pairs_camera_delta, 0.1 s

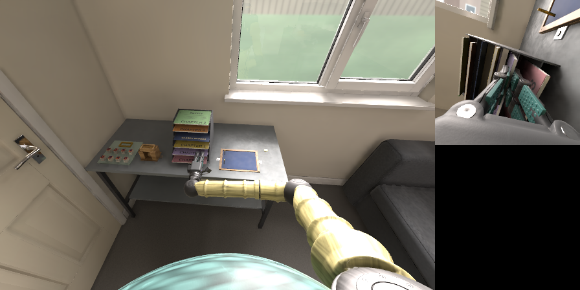R -105 60 1013, 9 -68 73, 0 73 68, 6. Base. Head -11 43. Camera 808, 0 -73 -68

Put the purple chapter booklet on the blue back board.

position x=+0 y=+2 z=-5 rotation rx=+0.1 ry=-0.1 rz=+0.0 grip=-6 | base forward=+0 left=+0 turn_left=+0.0
